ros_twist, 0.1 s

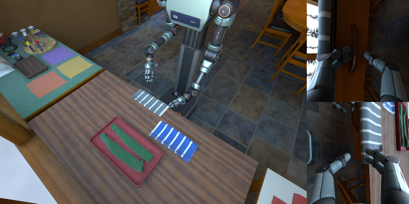R 391 -96 842, 52 44 -73, 81 0 58, 35, tips 0 -27 145, 12 25 146, -12 25 147. L 440 148 700, 84 -38 -38, -41 0 -91, 31, tips 0 24 144, 12 -24 146, -12 -25 146. Base. Camera 1106 500 1724, -49 -38 -78, -62 79 0

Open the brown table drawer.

right_twist: {linear: {x: 0.000, y: 0.000, z: 0.000}, angular: {x: 0.00, y: 0.00, z: 0.00}}
right_gripper: {position: 0.035}
right_thumb: {thumb_x: 0.000, thumb_y: 0.000, thumb_z: 0.000}
right_index: {index_x: 0.000, index_y: 0.000, index_z: 0.000}
right_middle: {middle_x: 0.000, middle_y: 0.000, middle_z: 0.000}
left_twist: {linear: {x: 0.050, y: -0.009, z: -0.017}, angular: {x: 0.00, y: 0.00, z: 0.00}}
left_gripper: {position: 0.029}
left_thumb: {thumb_x: 0.000, thumb_y: -0.037, thumb_z: -0.016}
left_index: {index_x: 0.000, index_y: 0.019, index_z: -0.008}
left_middle: {middle_x: 0.000, middle_y: 0.017, middle_z: -0.006}
cmd_vel: {linear: {x: 0.000, y: 0.000}, angular: {z: 0.00}}
